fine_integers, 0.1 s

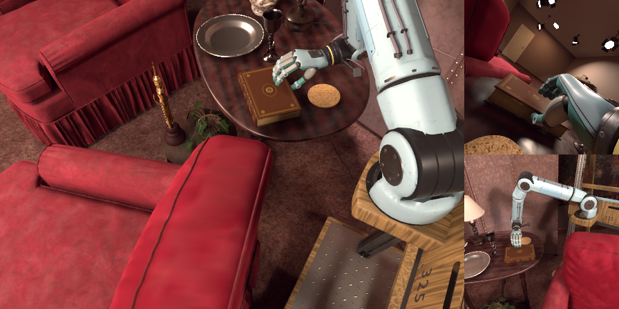R 642 -368 656, 47 47 -74, 53 53 67, 47, tips 15 16 124, 21 78 125, 4 78 125, -12 79 122, -28 81 109. Camera 341 369 1413, 33 -47 -82, -86 -51 -6
64167,-36763,65557,10318,25004,9575,4708,1497,1570,12439,2098,7759,12516,408,7798,12516,-1239,7860,12171,-2766,8063,10925

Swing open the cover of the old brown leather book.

64312,-36627,66712,10320,24999,9575,4497,1497,1770,12439,2098,7659,12516,408,7598,12516,-1239,7660,12171,-2766,7863,10925
